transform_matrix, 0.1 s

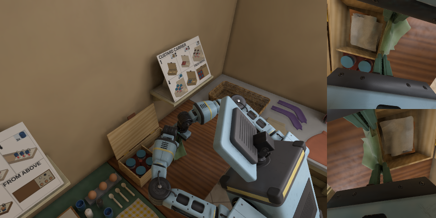R 584 -22 141, 15 1 -99, 99 0 15, 9. L 583 78 143, 15 -14 -98, -99 -1 -15, 2. Base. Camera 81 684 1141, 51 -57 -65, -74 -67 0
right matrix: -0.003 0.989 0.147 0.584 1.000 0.001 0.013 -0.022 0.013 0.147 -0.989 0.141; gripper: 0.009
left matrix: -0.014 -0.988 0.151 0.583 -0.990 -0.008 -0.142 0.078 0.141 -0.151 -0.978 0.143; gripper: 0.002
base: 0.000 0.000 0.000

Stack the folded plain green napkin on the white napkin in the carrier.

right matrix: -0.004 0.986 0.168 0.601 1.000 0.001 0.015 -0.022 0.014 0.168 -0.986 0.133; gripper: 0.006
left matrix: -0.017 -0.984 0.175 0.599 -0.990 -0.008 -0.143 0.078 0.142 -0.176 -0.974 0.135; gripper: 0.006
